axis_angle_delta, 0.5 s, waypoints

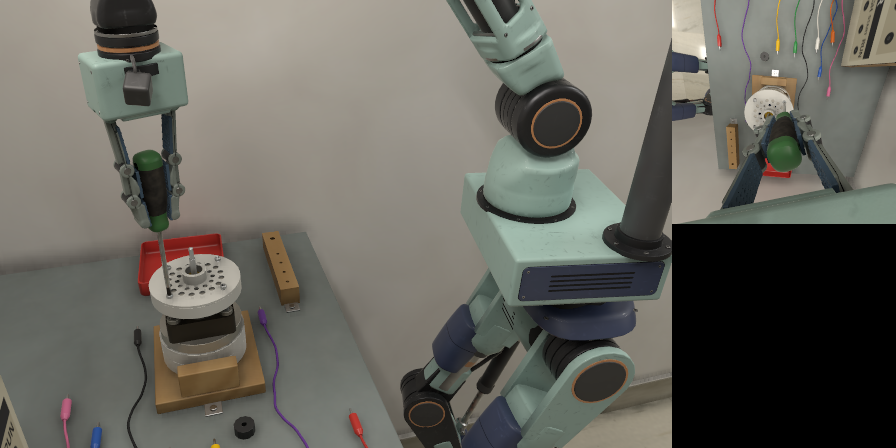R 555 158 295, 0 1 -100, 86 52 1, 26. Base. Camera 385 810 642, -6 -86 -51, -100 7 0

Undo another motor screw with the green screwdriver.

position: 0.0 -0.4 -0.3; rotation: -0.01 0.00 1.00 41.0; gripper: 0.0
base: 0.1 0.0 0.0
